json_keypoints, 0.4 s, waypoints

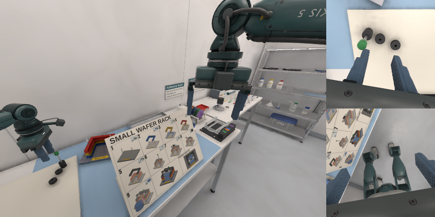R 413 -56 376, 0 0 -100, 0 -100 0, 110. L 345 582 133, 1 0 -100, -80 -59 -1, 38. Base. Camera 119 20 520, 88 19 -44, 21 -98 0
{"right": {"points": [412.9, -55.8, 496.4, 412.8, 9.3, 376.5, 412.8, -120.7, 376.4]}, "left": {"points": [343.8, 582.0, 252.7, 321.3, 565.1, 132.5, 367.8, 599.5, 132.9]}, "base": [0.0, 0.0, 0.000]}

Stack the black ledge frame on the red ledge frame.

{"right": {"points": [412.6, -56.1, 496.2, 412.6, 9.0, 376.2, 412.7, -121.0, 376.2]}, "left": {"points": [231.4, 624.6, 249.0, 210.2, 605.7, 128.9, 253.4, 644.3, 129.2]}, "base": [0.0, 0.1, 0.000]}
